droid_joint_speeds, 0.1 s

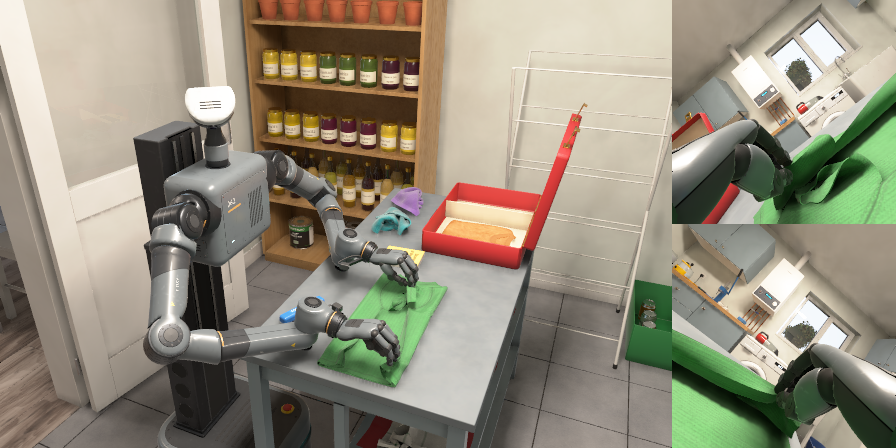R joints 20 52 -52 108 -38 -52 96, 621 -162 853, 68 -1 -74, 74 -1 68, 0, tips 16 46 120, 24 56 124, 6 57 124, -13 53 121. L joints 11 57 -50 120 -36 -53 92, 559 163 851, 63 -2 -78, -78 1 -63, 0, tips 17 -43 121, 24 -56 125, 6 -55 124, -13 -50 121. Torso joints 583. Base. Camera 972 -1215 1748, -38 81 -44, 91 42 -2

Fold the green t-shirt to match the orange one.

[0.05, 0.06, 0.00, 0.10, 0.42, -0.03, -0.23, 1.00, 0.000, 0.000, 0.000, 0.000, 0.000, 0.000, 0.000, 0.000, 0.000, 0.000, 0.000, 0.000, 0.03, 0.01, -0.01, 0.02, 0.08, -0.03, -0.06, 1.00, 0.000, 0.000, 0.000, 0.000, 0.000, 0.000, 0.000, 0.000, 0.000, 0.000, 0.000, 0.000, 0.000, 0.000, 0.000, 0.00]
